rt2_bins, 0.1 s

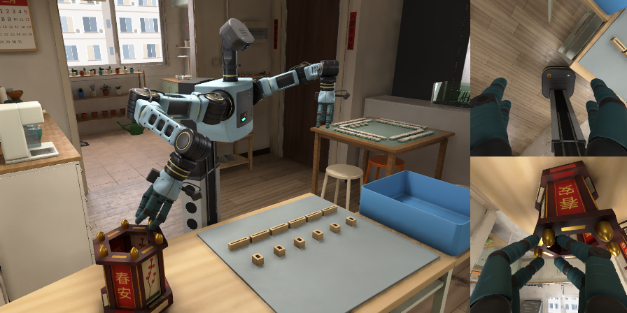R 113 -720 204, -47 -33 -82, 59 -81 0, 23, tips 19 -20 131, 19 19 131, -19 16 130, -19 -15 130. L 430 130 291, 0 0 -100, 0 -100 0, 112, tips 19 66 131, 19 -66 131, -19 -66 131, -19 66 131. Base. Camera 606 -1351 620, -35 88 -32, 93 37 -1

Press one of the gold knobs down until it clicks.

0 128 128 128 128 128 128 201 128 130 128 128 126 128 128 126 128 128 130 129 128 128 128 128 128 128 0 128 128 128 128 128 128 128 128 128 128 128 128 128 128 128
